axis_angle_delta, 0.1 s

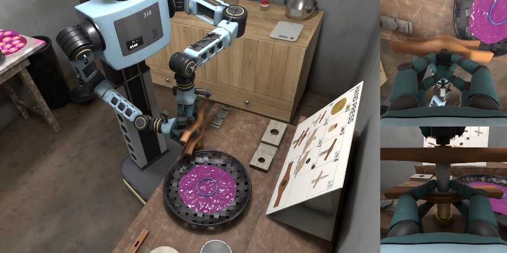R 411 -30 887, 88 48 0, 48 -88 0, 16, tips 19 -17 130, 19 15 129, -19 20 130, -19 -20 130. L 401 -37 985, 1 1 -100, 50 -87 0, 23, tips 18 19 129, 19 -19 130, -19 -4 126, -19 5 126. Base. Camera 1025 -522 1745, -55 42 -72, 67 74 -8

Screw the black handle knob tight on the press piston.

right position: 0.0 0.0 0.0; rotation: -0.13 -0.99 -0.02 0.4; gripper: 0.1; thumb: 0.0 3.0 -1.6; index: 0.0 -4.4 -3.8; middle: 0.0 -5.0 -4.6; ring: 0.0 5.0 -4.6
left position: -0.2 0.1 0.0; rotation: -0.04 -0.02 -1.00 7.0; gripper: 0.7; thumb: 0.0 -3.1 -1.6; index: 0.0 4.7 -3.5; middle: 0.0 3.1 -2.6; ring: 0.0 -3.2 -2.6
base: 0.0 0.0 0.0
